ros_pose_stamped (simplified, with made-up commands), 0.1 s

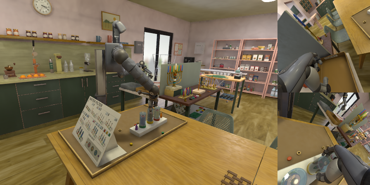R 316 -485 913, 0 0 -100, 24 97 0, 58, tips 14 10 124, 24 83 125, 6 83 125, -10 40 64, -21 39 58. L 460 320 1018, 0 0 -100, -86 51 0, 28, tips 16 -17 107, 16 -77 108, 6 -44 74, -10 -40 66, -21 -39 59. Base. Camera 55 -1550 1361, 14 95 -27, 99 -14 3
right_pose: {position: {x: 0.3162, y: -0.4847, z: 0.9133}, orientation: {x: -0.120, y: -0.993, z: -0.001, w: 0.000}}
right_gripper: {position: 0.0576}
right_thumb: {thumb_x: 0.0141, thumb_y: 0.0103, thumb_z: 0.1243}
right_index: {index_x: 0.0240, index_y: 0.0829, index_z: 0.1255}
right_middle: {middle_x: 0.0063, middle_y: 0.0829, middle_z: 0.1254}
right_ring: {ring_x: -0.0095, ring_y: 0.0404, ring_z: 0.0642}
right_little: {little_x: -0.0214, little_y: 0.0387, little_z: 0.0577}
left_pose: {position: {x: 0.4603, y: 0.3203, z: 1.0176}, orientation: {x: 0.495, y: -0.869, z: 0.001, w: 0.002}}
left_gripper: {position: 0.0283}
left_thumb: {thumb_x: 0.0164, thumb_y: -0.0171, thumb_z: 0.1065}
left_index: {index_x: 0.0161, index_y: -0.0772, index_z: 0.1077}
left_middle: {middle_x: 0.0062, middle_y: -0.0435, middle_z: 0.0741}
left_ring: {ring_x: -0.0098, ring_y: -0.0405, ring_z: 0.0661}
left_little: {little_x: -0.0210, little_y: -0.0393, little_z: 0.0594}
base: {forward: 0.0000, left: 0.0000, turn_left: 0.000}

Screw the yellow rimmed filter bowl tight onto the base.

right_pose: {position: {x: 0.3159, y: -0.4857, z: 0.9131}, orientation: {x: 0.019, y: -1.000, z: 0.000, w: -0.003}}
right_gripper: {position: 0.0577}
right_thumb: {thumb_x: 0.0147, thumb_y: 0.0107, thumb_z: 0.1243}
right_index: {index_x: 0.0240, index_y: 0.0832, index_z: 0.1255}
right_middle: {middle_x: 0.0063, middle_y: 0.0833, middle_z: 0.1254}
right_ring: {ring_x: -0.0095, ring_y: 0.0404, ring_z: 0.0662}
right_little: {little_x: -0.0214, little_y: 0.0394, little_z: 0.0587}
left_pose: {position: {x: 0.4601, y: 0.3200, z: 1.0178}, orientation: {x: 0.495, y: -0.869, z: 0.001, w: 0.002}}
left_gripper: {position: 0.0281}
left_thumb: {thumb_x: 0.0164, thumb_y: -0.0167, thumb_z: 0.1063}
left_index: {index_x: 0.0159, index_y: -0.0765, index_z: 0.1074}
left_middle: {middle_x: 0.0063, middle_y: -0.0435, middle_z: 0.0736}
left_ring: {ring_x: -0.0098, ring_y: -0.0406, ring_z: 0.0656}
left_little: {little_x: -0.0207, little_y: -0.0393, little_z: 0.0593}
